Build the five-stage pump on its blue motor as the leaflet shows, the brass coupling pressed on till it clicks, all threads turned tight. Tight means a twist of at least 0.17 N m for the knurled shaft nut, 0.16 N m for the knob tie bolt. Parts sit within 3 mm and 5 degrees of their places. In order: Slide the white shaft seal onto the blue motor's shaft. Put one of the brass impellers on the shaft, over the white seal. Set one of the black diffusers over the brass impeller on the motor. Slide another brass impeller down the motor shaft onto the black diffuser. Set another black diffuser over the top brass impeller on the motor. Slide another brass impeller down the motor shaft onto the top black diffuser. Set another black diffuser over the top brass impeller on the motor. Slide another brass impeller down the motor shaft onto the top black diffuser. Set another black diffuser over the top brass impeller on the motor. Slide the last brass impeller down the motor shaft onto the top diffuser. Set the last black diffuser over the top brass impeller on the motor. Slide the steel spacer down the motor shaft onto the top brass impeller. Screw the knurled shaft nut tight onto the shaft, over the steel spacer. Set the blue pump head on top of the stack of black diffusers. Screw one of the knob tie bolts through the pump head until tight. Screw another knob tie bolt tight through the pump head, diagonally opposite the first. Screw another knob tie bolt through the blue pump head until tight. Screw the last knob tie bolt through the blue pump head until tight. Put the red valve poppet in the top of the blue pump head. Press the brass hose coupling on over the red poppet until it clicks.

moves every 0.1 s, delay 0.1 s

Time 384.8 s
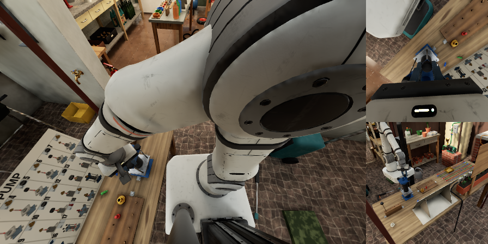C559 R444633278500600499423500436025e515513273

R498499503501556500500
R498499503501556500500
R498499503501555499500
R499499503501555499500
R499500503501555499500
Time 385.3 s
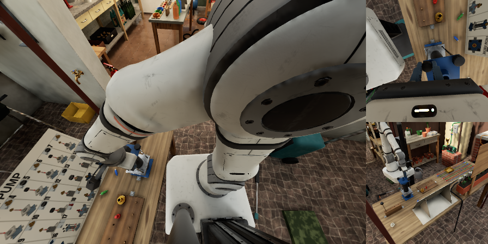C559 R444633278499600499410500544025e515513273

R499500502501555499500
R500500502501556499500
R500499502501552499500
R500499502500532499500
R500499501500511500500
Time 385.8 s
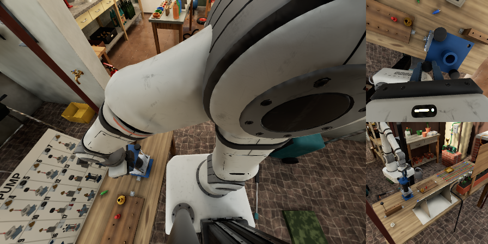C559 R444633279500600500486500599025e515513273

hold
hold
R500499501500500500510
hold
hold
hold
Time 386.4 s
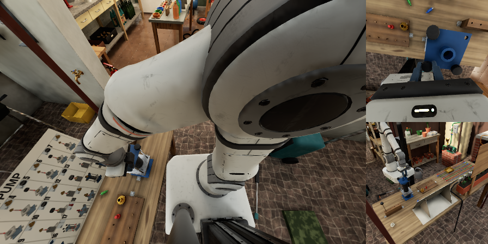C559 R444633279500600500491500600031e515513273

R500500500500496500500
R500500500500477500500
R500500500500456500500
R500500500500446500500
R500500500500445500500
